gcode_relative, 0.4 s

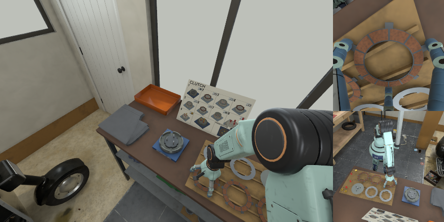R 383 244 24, 0 1 -100, 83 56 0, 142, tips 0 -78 147, 69 40 147, -69 40 147. Base. Camera 36 256 776, 59 40 -70, 56 -83 0

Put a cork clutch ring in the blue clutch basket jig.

G91 G1 X0.1 Y0.1 Z3.3 A0.0 B0.0 C0.0 S125.3
M100 (thumb) 0.0 7.4 1.8
M100 (index) -11.2 -6.3 1.7
M100 (middle) 10.9 -5.8 1.4
